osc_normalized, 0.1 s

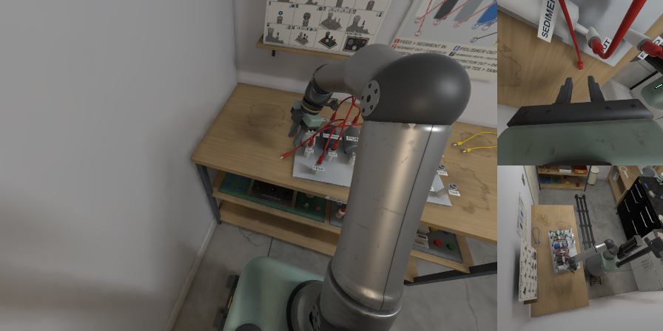R 538 176 906, -16 20 -97, -79 -61 1, 30. Base. Camera 2 173 1422, 56 19 -80, 32 -95 0

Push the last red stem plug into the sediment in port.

[-0.006, 0.008, -0.066, 0.014, 0.012, -0.001, 0.46, 0.000, 0.000, 0.000]
